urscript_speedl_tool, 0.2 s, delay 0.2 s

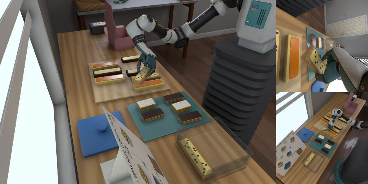R 31 515 850, -26 82 -51, 89 0 -46, 29, tips 15 15 124, 15 74 125, 6 43 68, -10 42 60, -22 40 55. Base. Camera 647, 0 60 80, 100 1 0

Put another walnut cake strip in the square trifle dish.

speedl(in_tool([0.000, 0.000, 0.000, 0.00, 0.00, 0.00]), a=5)
rq_move(216)
set_thumb([0.000, 0.000, 0.000])
set_index([0.000, 0.000, 0.000])
set_middle([0.000, 0.000, 0.000])
set_ring([0.000, 0.000, 0.000])
set_little([0.000, 0.000, 0.000])
set_base([0.000, 0.000, 0.64])
